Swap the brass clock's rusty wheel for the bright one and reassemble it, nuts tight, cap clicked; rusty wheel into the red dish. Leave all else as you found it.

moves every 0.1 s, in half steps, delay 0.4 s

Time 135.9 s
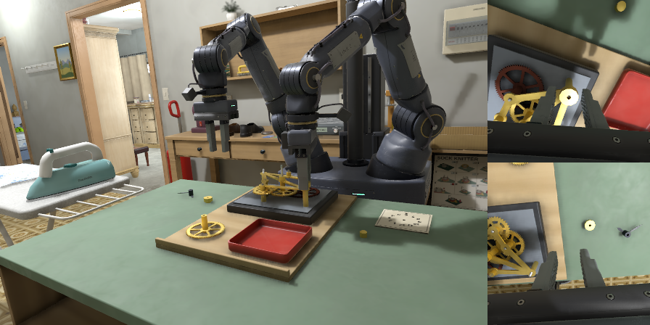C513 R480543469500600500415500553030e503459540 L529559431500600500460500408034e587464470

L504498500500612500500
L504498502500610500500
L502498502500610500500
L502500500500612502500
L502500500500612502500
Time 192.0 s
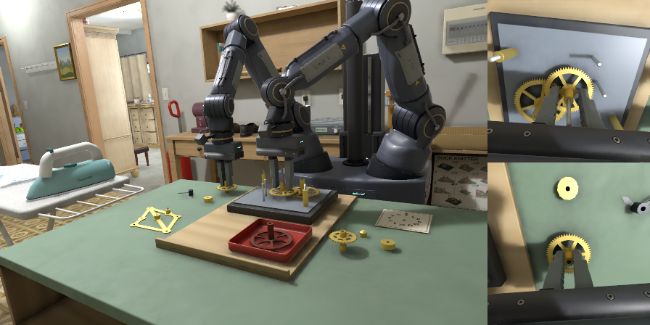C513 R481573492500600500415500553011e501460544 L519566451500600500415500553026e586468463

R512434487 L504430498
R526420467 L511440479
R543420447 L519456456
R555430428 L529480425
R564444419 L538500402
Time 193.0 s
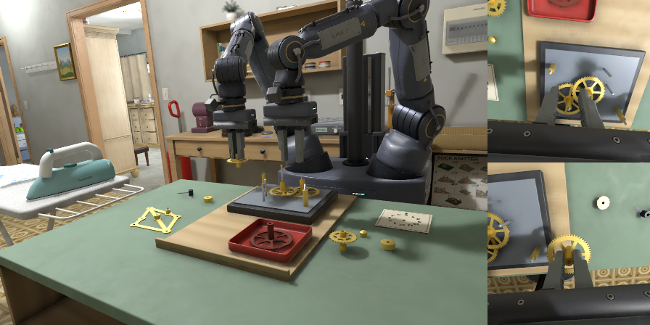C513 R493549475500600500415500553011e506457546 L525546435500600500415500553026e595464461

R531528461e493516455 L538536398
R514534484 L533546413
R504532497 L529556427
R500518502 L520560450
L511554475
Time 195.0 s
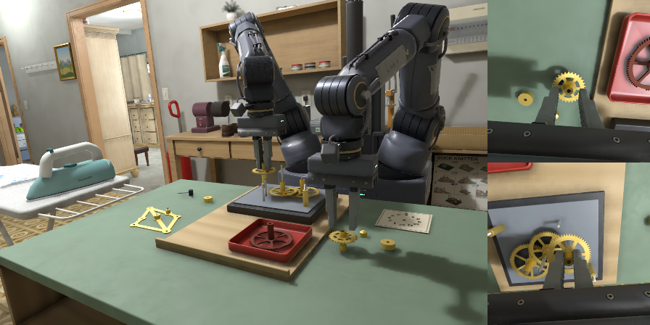C513 R508553454500600500415500553011e505462526 L539568393500600500415500553026e595479440

R502510502 L502504502
R502514502 L502504500
R500516502 L502506500
R500516502 L502506500
R502516502 L502504502
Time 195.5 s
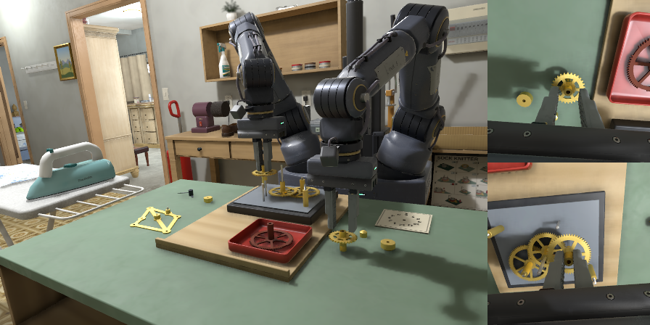C513 R508555454500600500415500553011e505462525 L539569393500600500415500553026e595480440

R502516502 L500504502
R502518500 L500504502
R500518500 L500504502
R500522502 L502504502
R502524502
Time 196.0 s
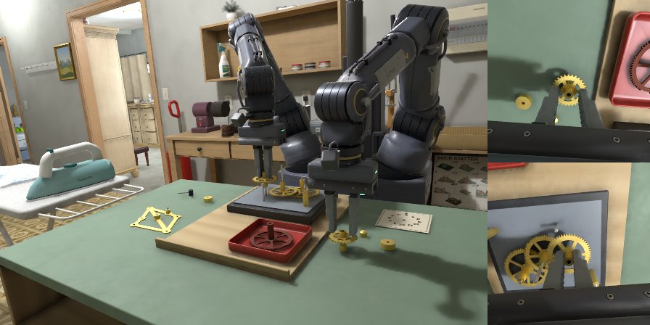C513 R508559454500600500415500553011e505463523 L539571393500600500415500553026e595480440

R502516502
hold
hold
R502498502500500500515 L500498502500500500474
hold
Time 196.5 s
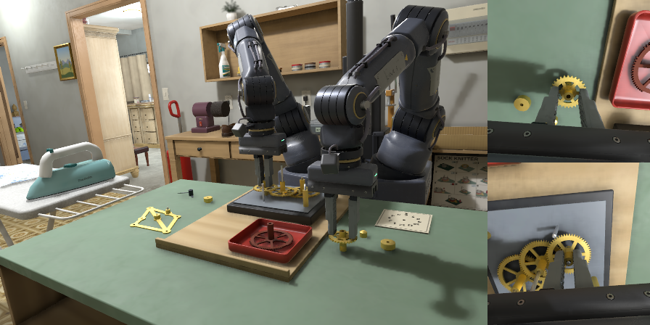C513 R508565454500600500415500553011e504464521 L539572393500600500415500553026e594481439

hold
hold
hold
hold
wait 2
R500494500 L502496502
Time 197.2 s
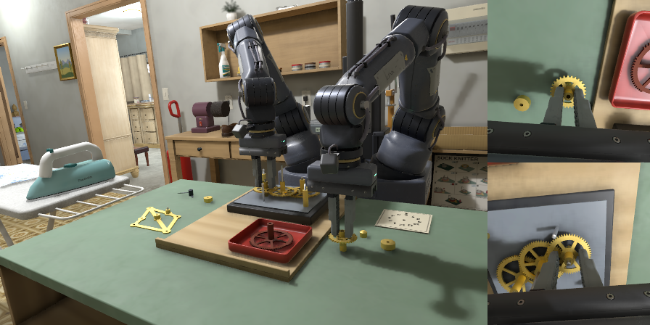C513 R508565454500600500415500553026e504464520 L539572393500600500415500553014e594481439

R500484502 L502494502
R502468502 L502486500
R502450502 L502480500
R492442499500500500504 L500466504
R474446499 L497450510
R444460497 L487434523
R416480496 L475426539
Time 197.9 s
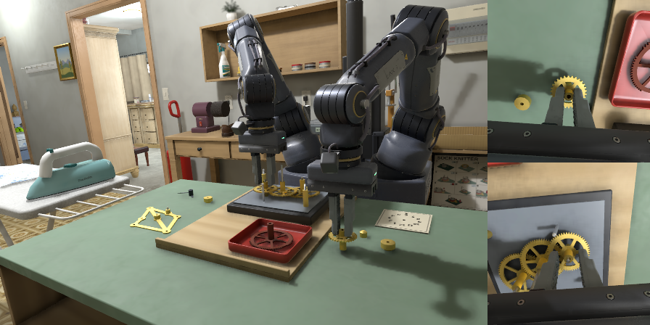C513 R508562454500600500415500553026e504463522 L539571393500600500415500553011e594480440

R396498494 L463430558
R390512493 L455442573
R390516493 L450458581
R392518491 L448468584
R394518491 L448474584
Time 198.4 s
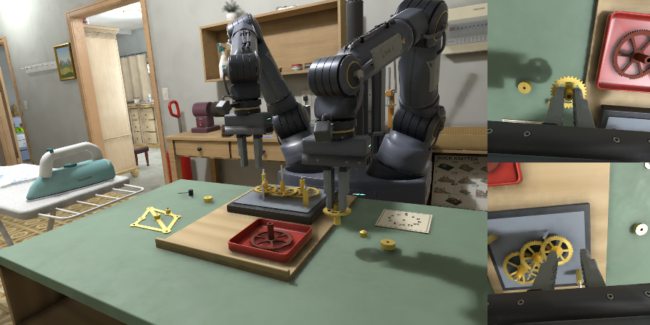C513 R498551453500600500415500553030e503463526 L537558397500600500415500553011e596476444

R394520491 L445476586
R394522493 L445478586
R396526494 L445478588
R404536493 L448484584
R416548492 L450494581
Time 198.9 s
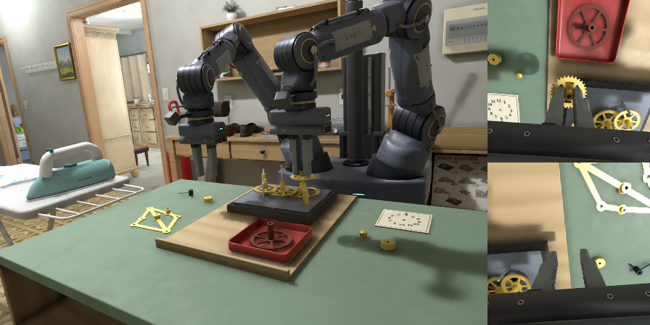C513 R470555451501600501415500553030e494470521 L524547417500600500415500553011e591470453

R438556495 L460510568
R464556498 L474526547
R486540500 L489532525
R498518500 L497534510
R502502500 L502526502
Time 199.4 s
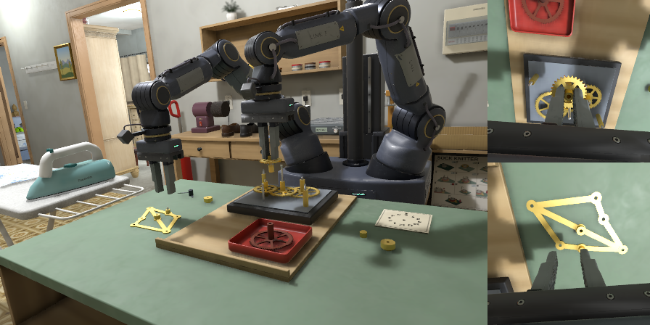C513 R444564449501600501415500553030e484483513 L510543438500600500415500553011e584470462

hold
hold
hold
hold
hold
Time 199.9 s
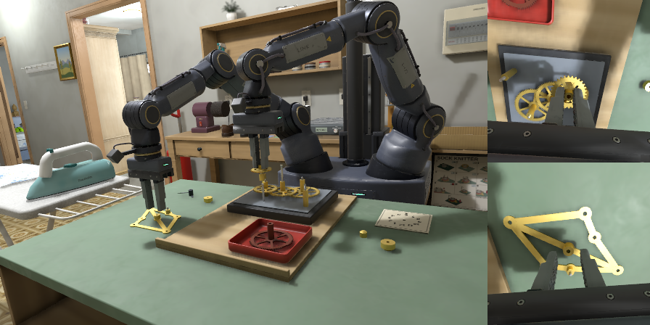C513 R439572449500600500415500553030e480488511 L506551445500600500415500553011e580471464

hold
R504496500 L504498500
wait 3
R502500500 L504500500
R502504500 L504502498
R502506500 L502506498
R504508500 L502508500
R504508500 L502512502
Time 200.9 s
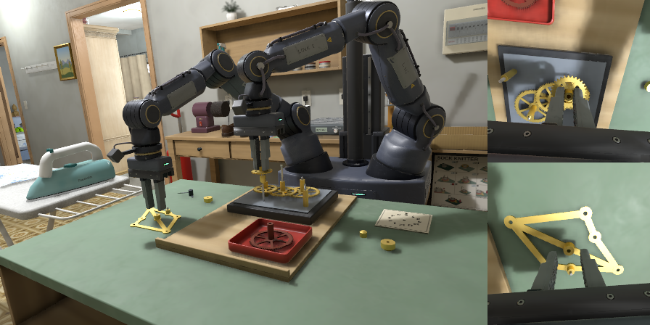C513 R439572449500600500415500553030e480488511 L506551445500600500415500553011e580471464

R502508502 L504514500
R502506502 L504516500
R502508502 L504516500
R504508500 L504518500
R502508500 L504518500
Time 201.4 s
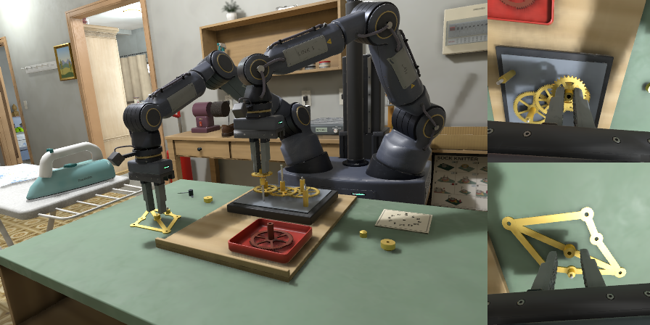C513 R439574449500600500415500553030e480489510 L506553445500600500415500553011e579472463

R502506500 L504516500
R502506500 L504516500
R504504500 L504522500
R504502500 L504526500
L504518500
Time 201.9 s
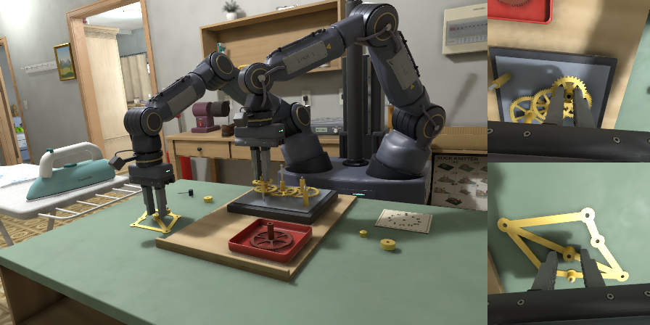C513 R439577449500600500415500553030e480490510 L506558445500600500415500553011e578473463

hold
hold
R502498502500500500470 L502498500500500500515
hold
R502498500
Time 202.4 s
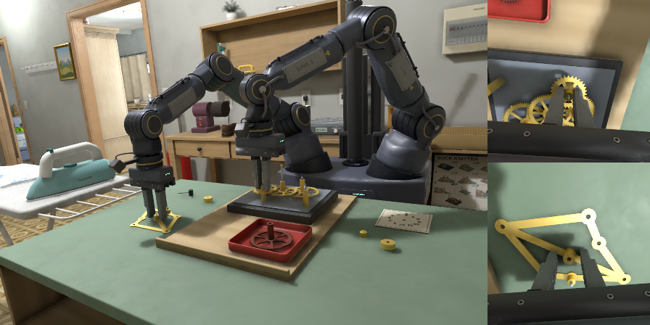C513 R439578449500600500415500553030e479490510 L506564445500600500415500553011e577474462

hold
hold
hold
hold
hold
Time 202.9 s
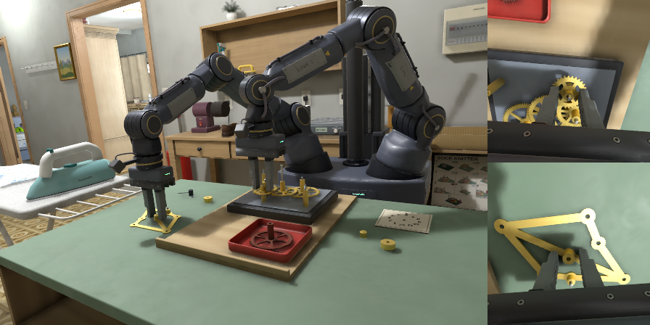C513 R439578449500600500415500553028e479490510 L506564444500600500415500553026e577474462

R504496500 L504494500
R504492500 L504486500
R502486502 L504472500
R502478502 L502458500
R504464500 L508448497500498500512
R510442499 L518444486500492500500
R526422501 L536452466500482500500
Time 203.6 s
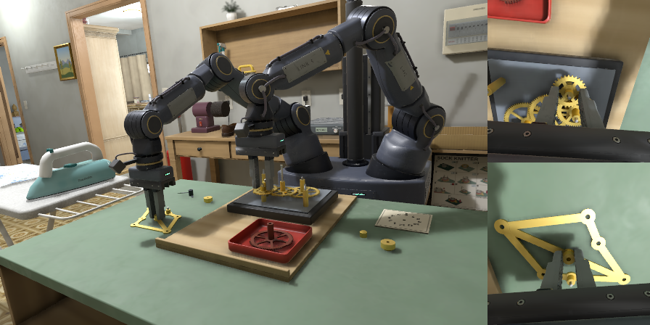C513 R439578449500600500415500553015e479490510 L506562444500600500415500553026e577474462

R550410504 L559470445500476500500
R574414505 L575490432500474500500
R594430505 L577502427500474500500
R608448505500500500500 L580512425500472500500
R614462506e537456531 L578516425500472500500
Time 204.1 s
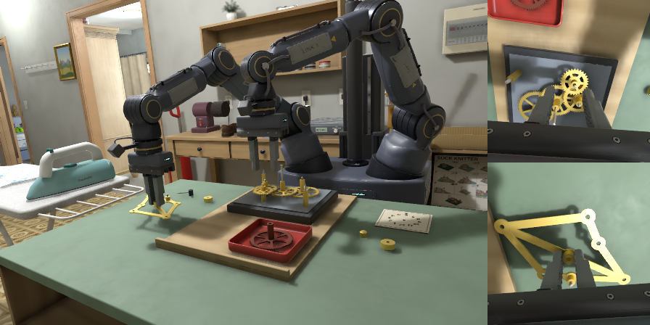C513 R441567449500600500415500553015e482485512 L509551441500600500412500548038e582470463

R616470506 L580518425500472500500
R616472506 L578518425500472500500
R614472506 L575518428500474500500
R616470506 L577520427498472500500
R616472508 L575524428498472500500
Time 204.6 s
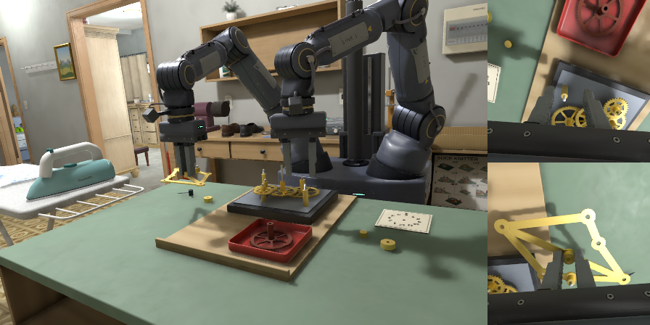C513 R464551450500600500415500553015e493471520 L528551423500600500403500526038e594467458

R614474508 L573532430500474500500
R612480507 L564546437500474500500
R606488505 L555558448500474500500
R590504505 L539564464500474500500
R562522505 L520560482500478500500
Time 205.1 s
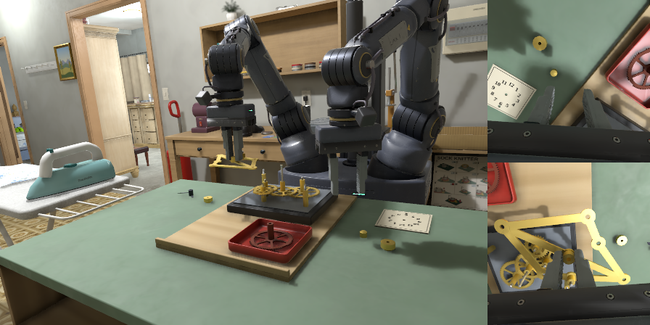C513 R490545451500600500415500553015e503463525 L545556405500600500400500504038e602467451

R536530504 L507544495498486500500
R514526504 L502520500
R504516502
hold
hold
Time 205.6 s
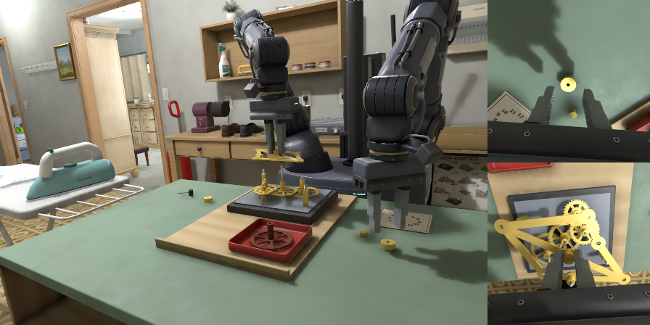C513 R516543452500600500415500553015e509460525 L559570391500600501402500481038e602473444

hold
hold
hold
R498498504 L498498504
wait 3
R502500500 L502500500
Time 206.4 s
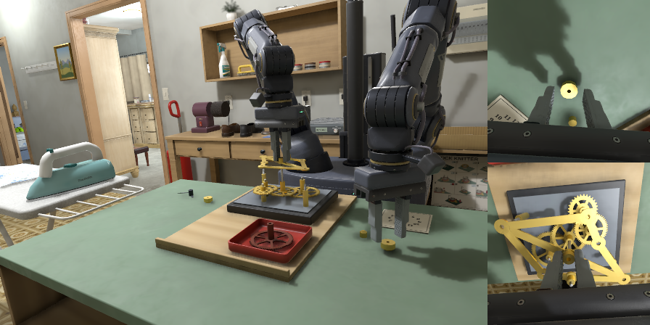C513 R519548452500600500415500553015e509460524 L559574391500600500403500477038e601474443

R502502500 L502502498
R502506500 L502504498
R500506502 L502506500
R500510502 L502506502
R500512502 L502506502
R502514502 L502506502
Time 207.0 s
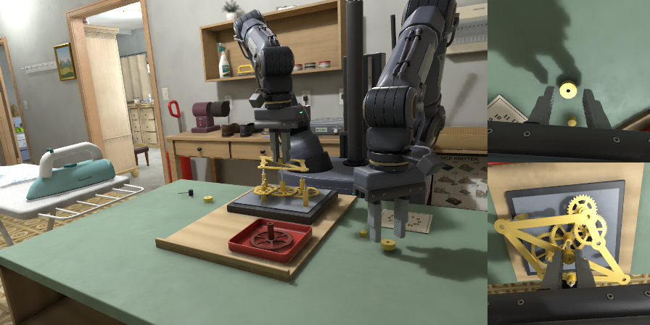C513 R519549452500600500415500553015e509461524 L559574391500600500403500477038e601474443

R502514502 L500506502
R502514502 L500506502
R500516502 L500506502
R500516502 L502506502
R500516502 L502506502
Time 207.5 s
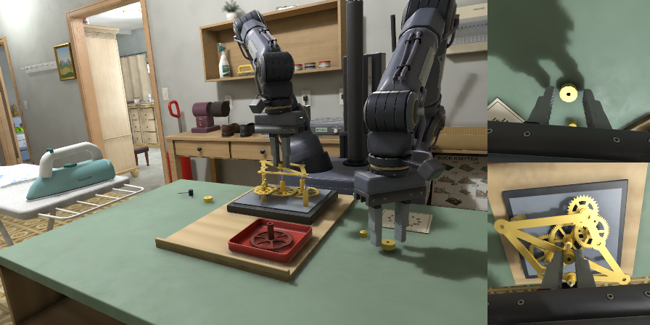C513 R519552452500600500415500553015e509461523 L559576391500600500403500477038e600475443

R500518502
R500522502 L500500502
R502516502
hold
hold
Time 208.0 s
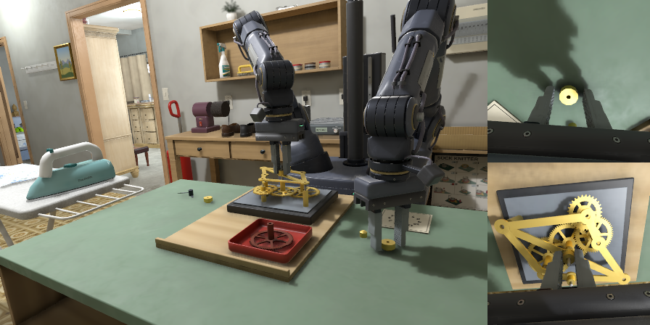C513 R519557452500600500415500553015e508462521 L559578391500600500403500477038e600475442

R500498502500500500515 L502500502500500500462
hold
hold
hold
hold
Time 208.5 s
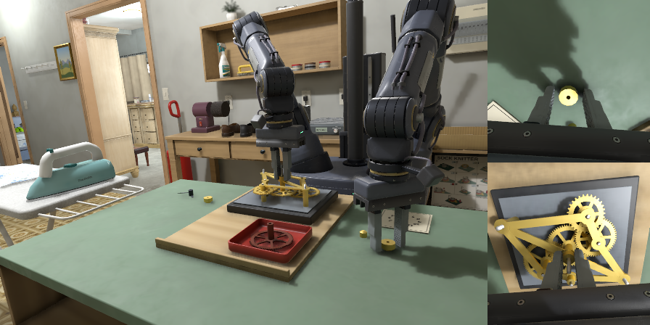C513 R519560452500600500415500553015e508463519 L559578391500600500403500477038e600475442

hold
R502498502
R502492502 L500494500
R502484502 L500490500
R500472502 L500482502
R500462502 L500476504500496500500
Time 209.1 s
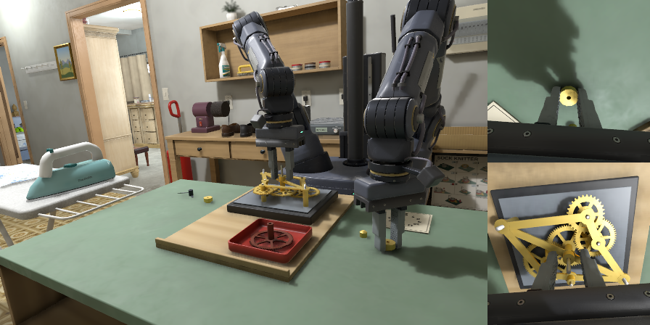C513 R519560452500600500415500553030e508463519 L559579391500600500403500477022e600476442

R500454502 L500464504500484500500
R500454502498498500508 L497454508500470500500
R495456505500486500500 L490442517500462500500
R485462510500470500500 L481436528500460500500
R464474518500462500500 L471440539500462500500
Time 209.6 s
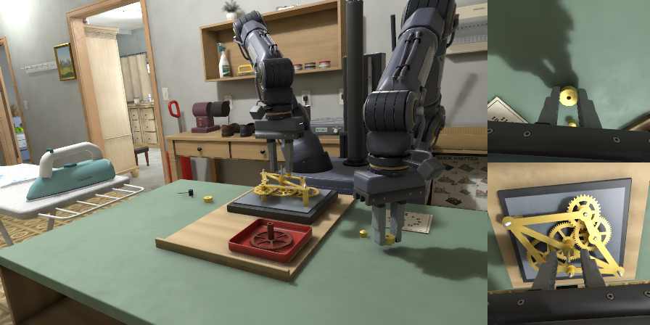C513 R519555452500600500415500553030e508462521 L559576391500600500403500476022e600474443

R447488524500462500500 L466448548500462500500e494480534
R440502529500462500500 L461458554500462500500e492482531
R440510529500460500500 L459464558500460500500
R440514529500462500500 L459472559502460500500
R440516529500462502500 L457476559502462500500
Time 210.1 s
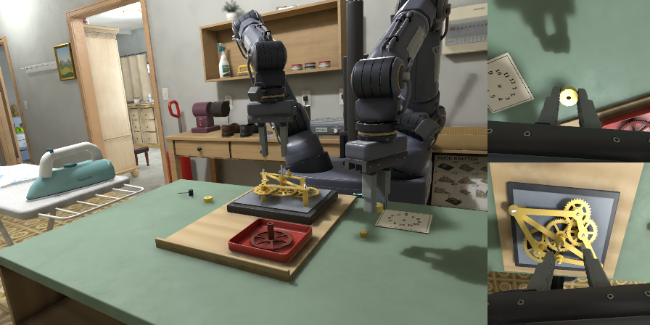C513 R514545454500600500406500535038e507460527 L555561397500600500417500445022e600469450

R440518529500462502500 L456478561500462500500
R440520527500460500500 L456478561500460500500
R440520527500460500500 L456482561500460500500
R443520525500462502500 L457486559500462500500
R444522528500462502500 L459492559500462500500
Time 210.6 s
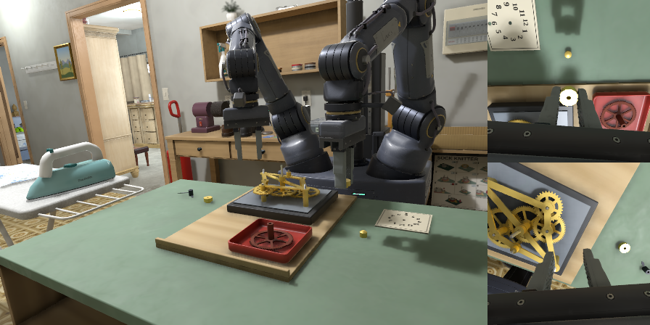C513 R498548461500600500400500501038e503460534 L544553411500600500440500420022e598464460

R444524528500462500500 L463500554500462500500
R447528526500462500500 L473512539502462500500
R449534522500460500500 L483524524502464500500
R455542521500462502500 L493526511500476500500
R461546520500462502500 L500522504
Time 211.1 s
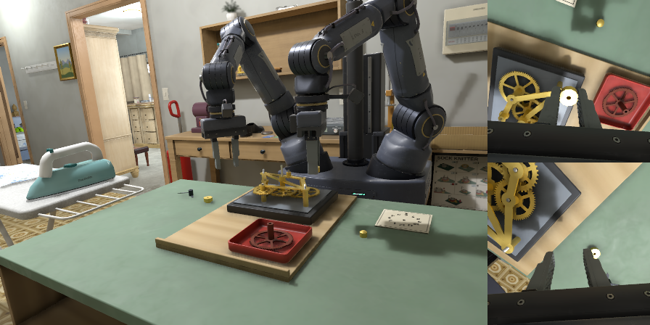C513 R483554468500600500405500468038e498462537 L533550427500600500471500404022e592462469

R470552517500460502500 L504512500
R481552510500460500500 L504504500
R491546505500462500500
R496534503500464500500
R500518502500478502500
